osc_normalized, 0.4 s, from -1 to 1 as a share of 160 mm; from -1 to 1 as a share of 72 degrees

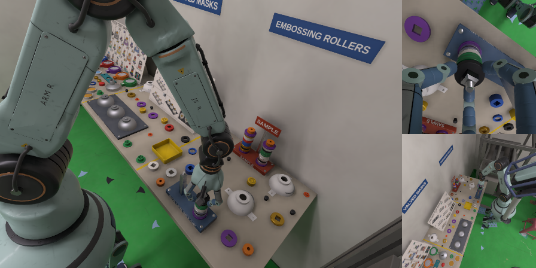R 314 -189 120, 1 0 -100, -4 100 0, 39, tips 0 -27 146, 25 15 146, -23 13 146. Base. Camera 24 -400 678, 57 51 -65, 73 -67 11

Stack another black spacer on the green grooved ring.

[0.000, 0.000, 0.000, 0.000, 0.000, 0.000, 0.42, 0.000, -0.066, 0.016, 0.074, 0.044, 0.021, -0.070, 0.051, 0.025, 0.000, 0.000, 0.000]
